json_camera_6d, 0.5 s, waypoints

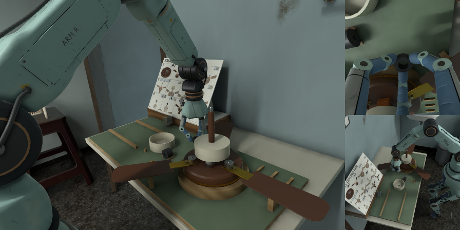R 88 83 790, 8 93 35, 100 -6 -7, 26, tips 0 -20 147, 19 10 146, -19 12 146. Base. Camera 1198, -8 -93 -35
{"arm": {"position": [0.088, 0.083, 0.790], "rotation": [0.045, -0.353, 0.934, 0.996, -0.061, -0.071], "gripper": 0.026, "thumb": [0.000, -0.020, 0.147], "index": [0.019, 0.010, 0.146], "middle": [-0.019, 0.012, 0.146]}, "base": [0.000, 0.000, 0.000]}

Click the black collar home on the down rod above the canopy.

{"arm": {"position": [0.038, -0.001, 0.684], "rotation": [0.046, -0.350, 0.936, 0.996, -0.059, -0.071], "gripper": 0.012, "thumb": [0.000, -0.007, 0.142], "index": [0.005, 0.004, 0.140], "middle": [-0.005, 0.003, 0.139]}, "base": [0.000, 0.000, 0.000]}
